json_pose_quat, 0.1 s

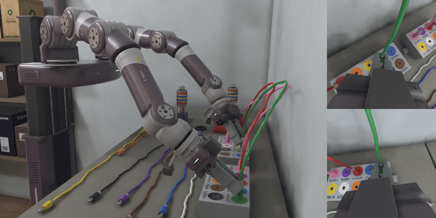R 671 -461 962, 78 4 -63, 5 -100 0, 13. L 674 -119 961, 50 -45 -74, -67 -74 0, 12. Base. Camera 678 -1088 1257, -26 94 -20, 96 27 0
{"right": {"position": [0.671, -0.461, 0.962], "rotation": [0.012, -0.902, -0.024, -0.430], "gripper": 0.013}, "left": {"position": [0.674, -0.119, 0.961], "rotation": [0.127, 0.870, -0.336, 0.336], "gripper": 0.012}, "base": [0.000, 0.000, 0.000]}

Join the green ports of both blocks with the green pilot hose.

{"right": {"position": [0.670, -0.460, 0.959], "rotation": [0.013, -0.903, -0.024, -0.429], "gripper": 0.000}, "left": {"position": [0.674, -0.118, 0.958], "rotation": [0.127, 0.871, -0.336, 0.336], "gripper": 0.000}}
